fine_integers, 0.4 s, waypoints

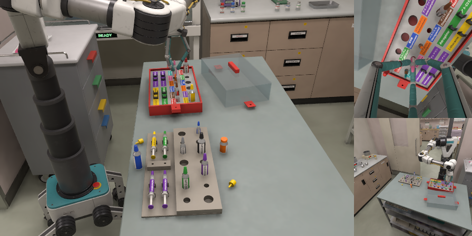R 516 -76 82, -1 1 -100, -95 30 1, 11, tips 0 -12 199, 10 6 199, -10 5 199. Base. Camera 151 -1183 629, 26 78 -57, 94 -34 -4
51608,-7612,8181,18523,-25358,-123,1062,0,-1235,19851,1005,620,19907,-955,540,19900,0,0,0

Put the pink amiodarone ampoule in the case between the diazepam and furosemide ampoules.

51443,-7666,7000,18597,-25450,-443,0,0,-144,19460,-594,-364,19212,538,-255,19299,-1,4,0
